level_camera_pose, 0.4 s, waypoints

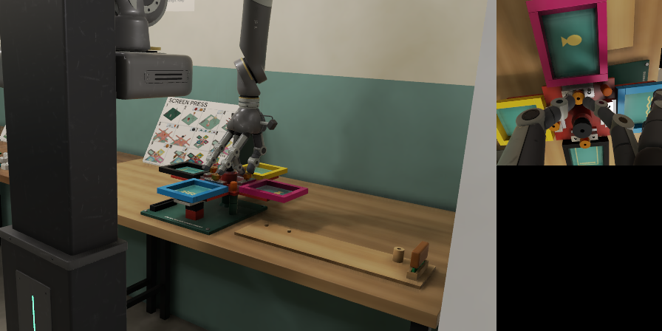R 10 327 1398, 0 100 0, -72 0 -70, 13, tips 0 -20 176, 30 125 157, 0 16 179, -30 125 157. Base. Camera 1267, 1 22 97, 100 -5 0
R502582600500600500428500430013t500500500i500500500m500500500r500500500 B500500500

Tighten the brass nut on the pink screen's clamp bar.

R502582600500600500411500455000t500505498i500496504m500491497r500495505
